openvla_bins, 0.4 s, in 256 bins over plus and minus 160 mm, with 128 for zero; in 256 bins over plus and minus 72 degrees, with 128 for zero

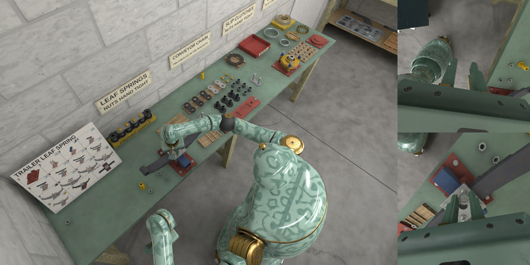R -130 111 1248, 0 53 85, -97 20 -13, 21. L -126 409 950, 0 53 85, -68 -62 38, 27. Base. Camera 1268, 0 -53 -85

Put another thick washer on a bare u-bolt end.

128 131 132 128 128 128 0 128 128 128 128 128 128 62 128 128 128
